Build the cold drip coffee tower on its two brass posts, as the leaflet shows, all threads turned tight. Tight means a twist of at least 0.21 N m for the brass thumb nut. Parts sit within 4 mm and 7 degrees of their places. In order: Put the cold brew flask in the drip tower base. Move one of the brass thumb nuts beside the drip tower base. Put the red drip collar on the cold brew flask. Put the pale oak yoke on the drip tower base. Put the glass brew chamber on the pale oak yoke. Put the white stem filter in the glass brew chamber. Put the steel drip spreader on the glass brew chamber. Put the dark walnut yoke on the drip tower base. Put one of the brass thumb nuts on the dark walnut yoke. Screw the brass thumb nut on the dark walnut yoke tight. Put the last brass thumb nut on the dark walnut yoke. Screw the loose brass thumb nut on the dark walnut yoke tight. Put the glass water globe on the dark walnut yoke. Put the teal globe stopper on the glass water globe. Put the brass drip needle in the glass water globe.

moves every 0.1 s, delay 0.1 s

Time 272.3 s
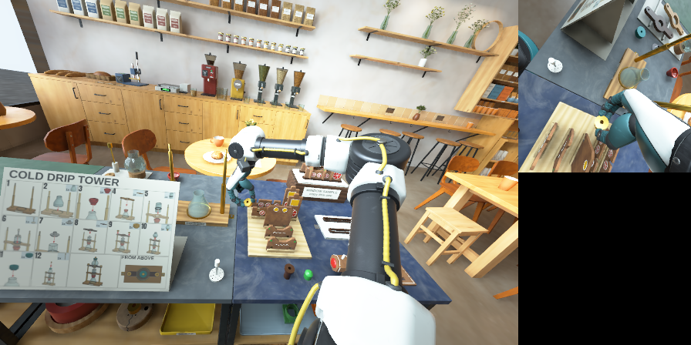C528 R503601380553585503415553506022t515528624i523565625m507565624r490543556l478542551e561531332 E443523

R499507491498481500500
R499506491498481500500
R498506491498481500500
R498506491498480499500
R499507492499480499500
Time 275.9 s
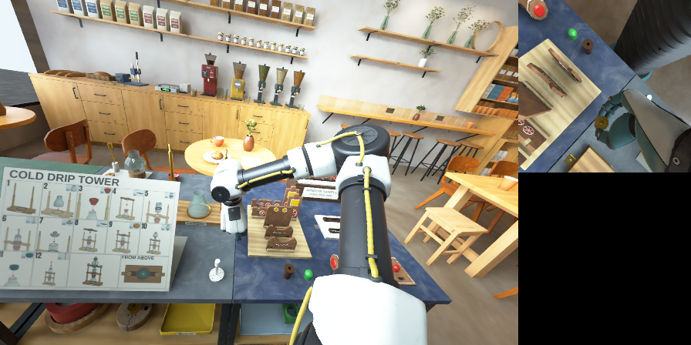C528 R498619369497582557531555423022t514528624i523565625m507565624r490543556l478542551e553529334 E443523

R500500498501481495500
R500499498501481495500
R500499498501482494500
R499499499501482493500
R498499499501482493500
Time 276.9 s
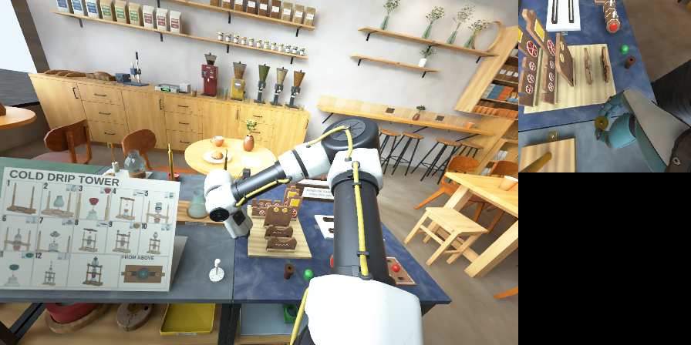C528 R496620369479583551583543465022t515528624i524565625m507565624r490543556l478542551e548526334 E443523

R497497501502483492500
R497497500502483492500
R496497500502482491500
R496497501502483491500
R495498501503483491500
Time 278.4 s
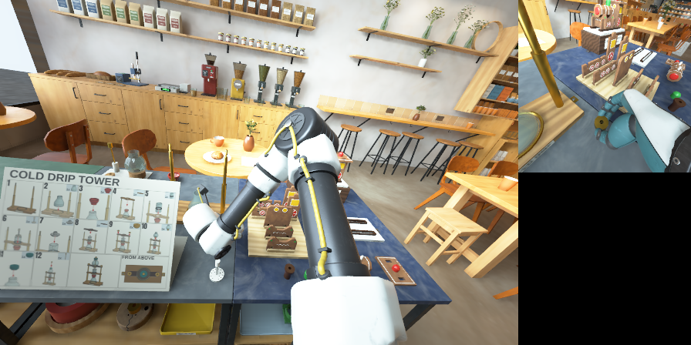C528 R488629372480588543590500543022t515528624i524565625m507565624r490543556l478542551e526526336 E443523

hold
hold
R500503499
R500509499
R500512499
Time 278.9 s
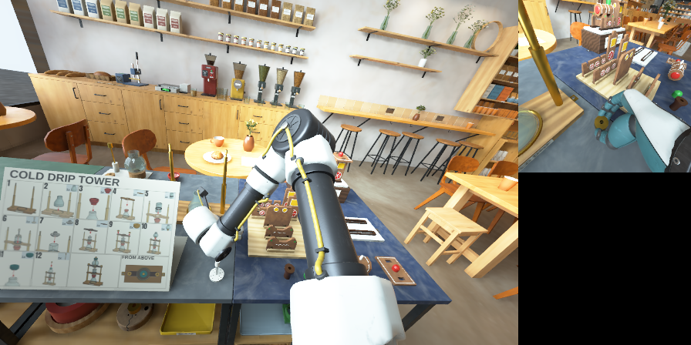C528 R488631372480588544590500543022t515528624i524565625m507565624r490543556l478542551e525527337 E443523

R500512499
R500510499
R500507499t502519494i498489496m499491496
R500502499t501507499i499496499m500497499
Rt500499500i500501500m500501500
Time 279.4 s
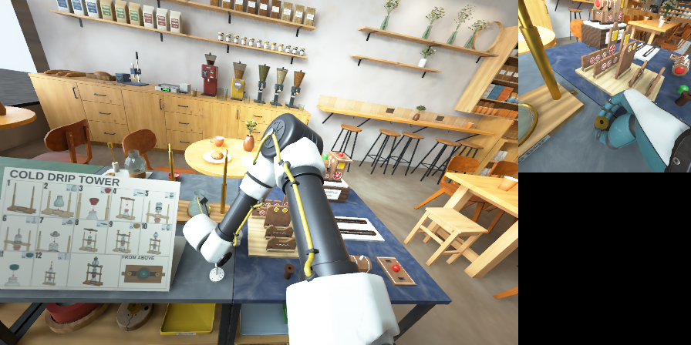C528 R488637372480588544590500543023t515527624i523565625m506564624r490543556l478542551e520530337 E443523

Rt500497500i500503500m500504500
Rt500496499i500505500m500505500
Rt500489500i500512500m500513501r500498503l501498502
Rt500491500i500510500m500510501r500497504l500499503
Ri500506500r500498505l500499504
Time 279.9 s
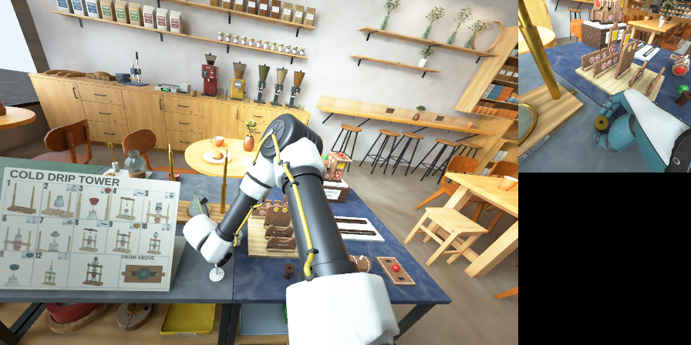C528 R488637372480588544590500543040t515519624i523574625m507574625r490542558l478541552e520530337 E443523

Rt500499500m500501500l500499503
Rr500501504l501498504
Rr500501504
Rl501499503
Rr500500502
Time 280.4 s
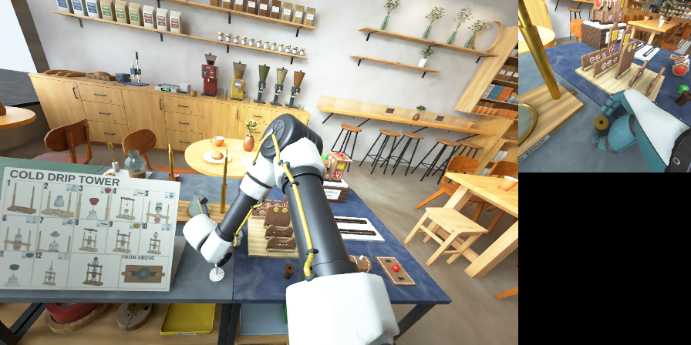C528 R488637372480588544590500543047t515516624i523578625m507578625r490541564l479539558e520530337 E443523

Rr500499501
Rl500500501
Rr500499501
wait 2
R500488498
R501477499t500494500i500506500m500506500
R504471501500504502500t500483500i500517500m500517500
R507473502499509505500
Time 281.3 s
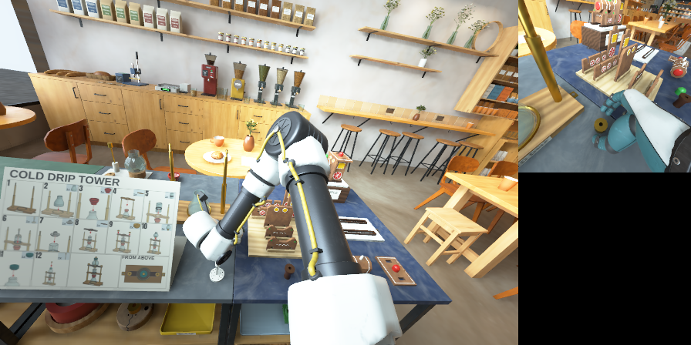C528 R488633372479588544590500543049t515515624i523579625m507579625r490540566l479539560e523528337 E443523

R509479503499514507500
R510484504499516508500
R510489504500518508500
R510491504500518509500
R509492503500517509500
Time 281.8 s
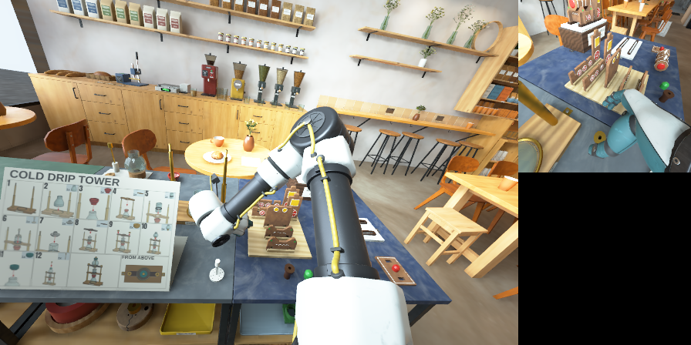C528 R493623375480586547597512520080t515499624i523594625m507594625r490540566l479539560e533524335 E443523

R509492503500517509500
R508493503500518509500
R507494502500518509500
R506494502500517508500
R506494502500517508500
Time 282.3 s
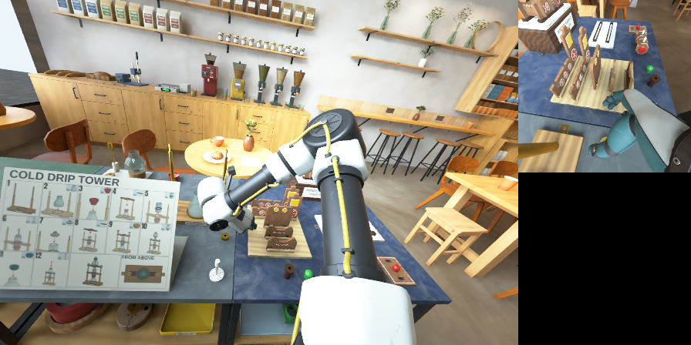C528 R497620377482583553595528489081t515499624i523594625m507594625r490540566l479539560e540524335 E443523

R506495502500517509500
R506495502501518509500
R505495502501518508500
R504494502501518508500
R503494502501517508500
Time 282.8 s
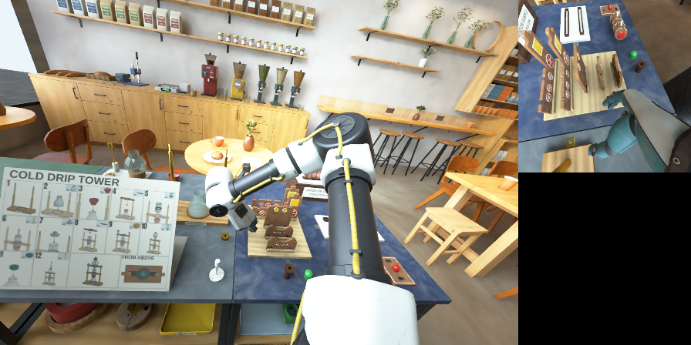C528 R500618379487580558581542460081t515499624i523594625m507594625r490540566l479539560e544525334 E443523

R504494502501517508500
R504495502501517508500
R503495502501518508500
R503494503502518507500
R503494503502518507500
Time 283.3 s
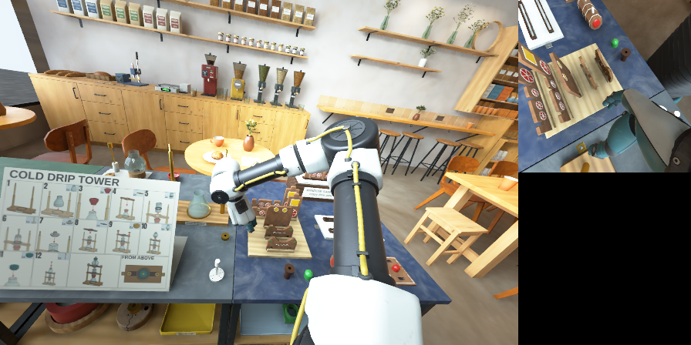C528 R502616381495578562558553438081t515499624i523594625m507594625r490540566l479539560e548526334 E443523

R503494503501518507500
R503494503501518507500
R502493503502518507500
R502494503502518507500
R502493504501519507500
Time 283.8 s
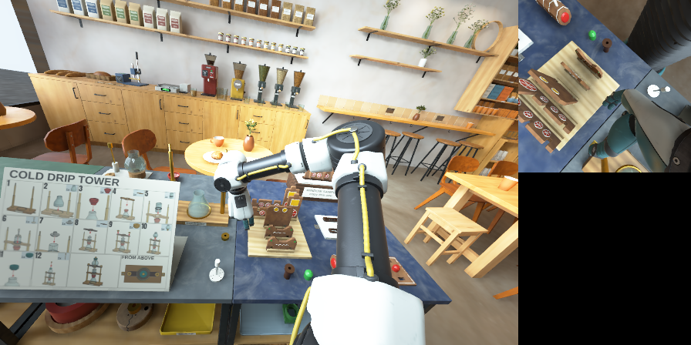C528 R504614383506576564528560425081t515499624i523594625m507594625r490540566l479539560e551528334 E443523

R503494504501518506500
R503493504502518506500
R503493504502518506500
R503493505502519506500
R503493505501519505500
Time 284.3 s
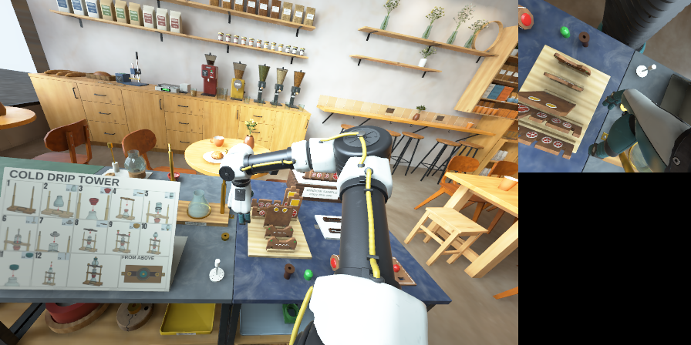C528 R505612386519576562495564423081t515499624i523594625m507594625r490540566l479539560e555529333 E443523

R503492505501518505500
R503492505502518505500
R503493505502519505500
R504492506502519504500
R504492506502519504500
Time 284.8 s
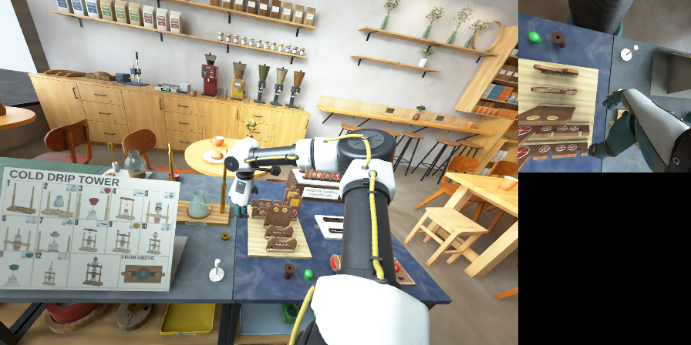C528 R507609389532577555463563432081t515499624i523594625m507594625r490540566l479539560e556530333 E443523

R504492506502519505500
R504492506502519505500
R505491507502519504500
R504491507502519504500
R504491507502519504500
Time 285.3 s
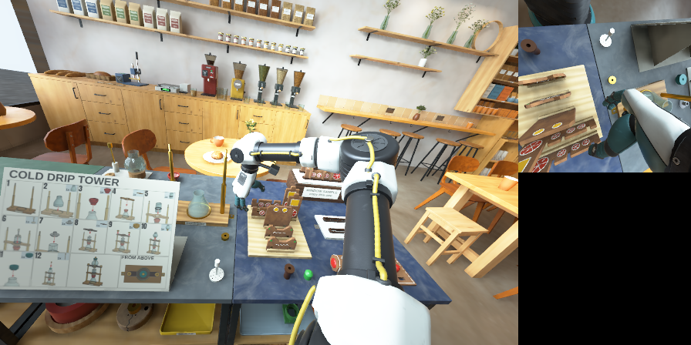C528 R509606393543579544438561451081t515499624i523594625m507594625r490540566l479539560e558531333 E443523

R505492507502519503500
R506492507502519503500
R506491507502519503500
R506491506502517503500
R504494503502511502500
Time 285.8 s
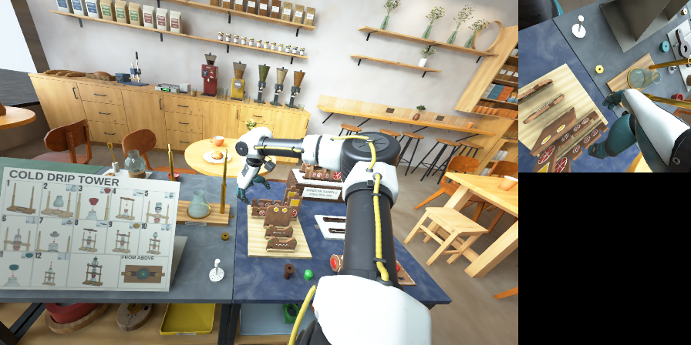C528 R512602397551581530421558478081t515499624i523594625m507594625r490540566l479539560e558531333 E443523

R502497500
hold
hold
R503495502501508501500
R506492506502516502500
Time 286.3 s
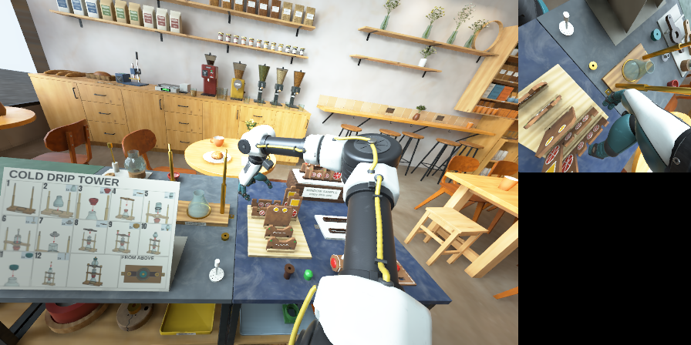C528 R513601398552581526419556486081t515499624i523594625m507594625r490540566l479539560e559532333 E443523

R508491508502519503500
R508491508503519503500
R508491508503519503500
R508491508503519503500
R508491508503519503500
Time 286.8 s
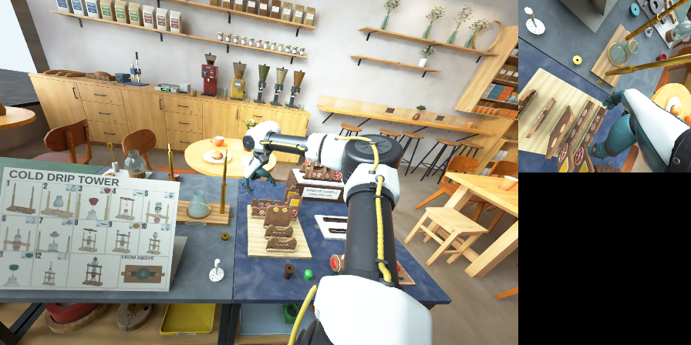C528 R516598402554583512416552515081t515499624i523594625m507594625r490540566l479539560e559532333 E443523

R508491507503519503500
R508491508503519502500
R508490508504519502500
R508490508504519502500
R509491508504519503500
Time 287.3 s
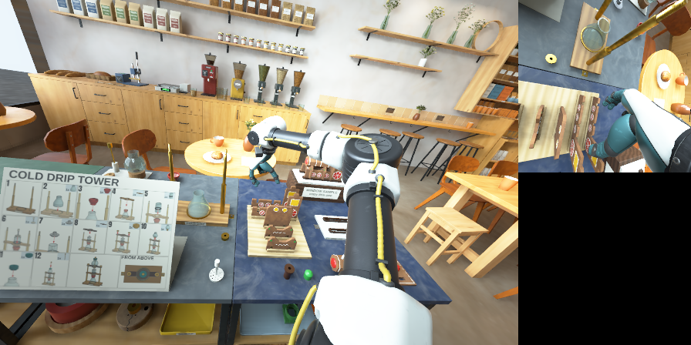C528 R520594407552586498424547546081t515499624i523594625m507594625r490540566l479539560e559532333 E443523

R509491508504519503500
R509491508504519503500
R509490508505519502500
R509490508505518502500
R510490508505518503500
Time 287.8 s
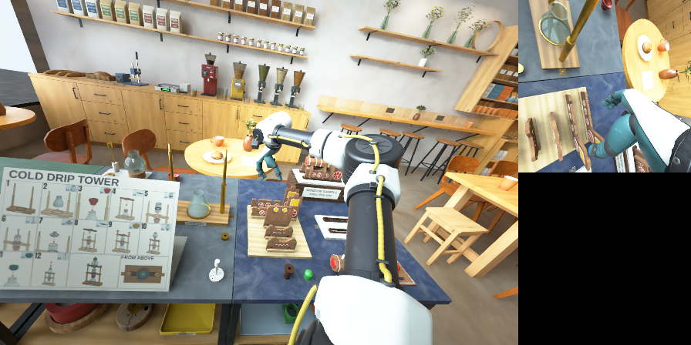C528 R524590412544589487443539572081t515499624i523594625m507594625r490540566l479539560e559532332 E443523

R510491508505519503500
R509491507505519503500
R509490507505518503500
R509490507505518503500
R510491508506518503500
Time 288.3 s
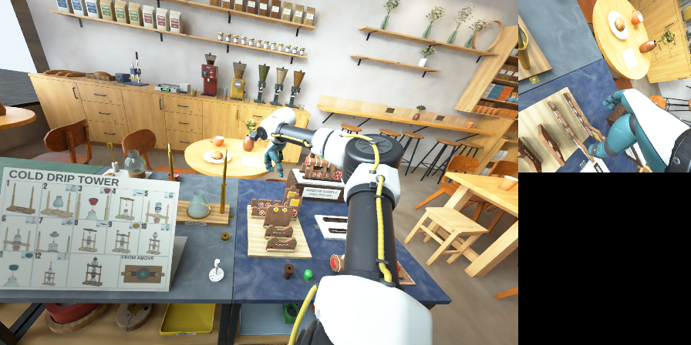C528 R528586417534592481469530590081t515499624i523594625m507594625r490540566l479539560e559532332 E443523

R509491507506518503500
R509491507506518504500
R509490507506518504500
R510490507506518504500
R509490507506518504500
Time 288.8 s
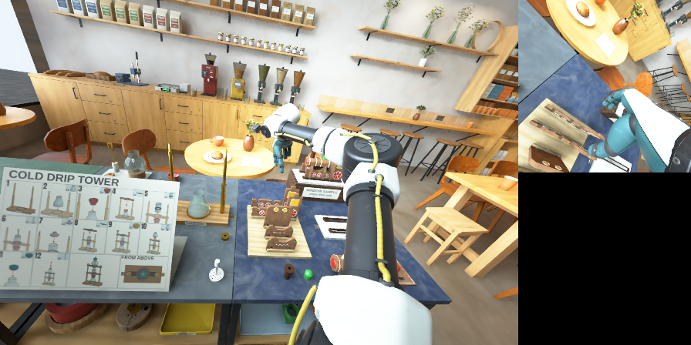C528 R532583422521596482499519598081t515499624i523594625m507594625r490540566l479539560e559532333 E443523

R509491506507518504500
R509491506507518504500
R509491506507518505500
R509490506507518505500
R509491506507517505500
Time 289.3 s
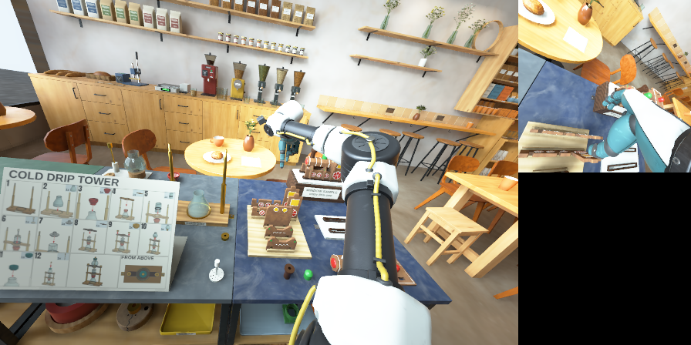C528 R536579427508599488530509595081t515499624i523594625m507594625r490540566l479539560e558531333 E443523

R509491506508517505500
R509491506508517505500
R510490505508517506500
R509490505508515505500
R506494502505510503500
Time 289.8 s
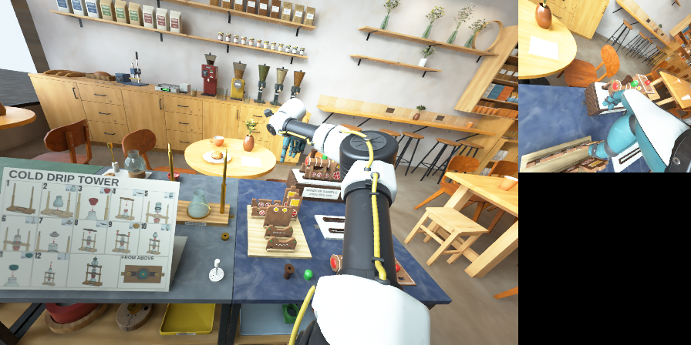C528 R541575432496600501558501582081t515499624i523594625m507594625r490540566l479539560e557531333 E443523

R502497499
hold
hold
hold
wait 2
R501499496
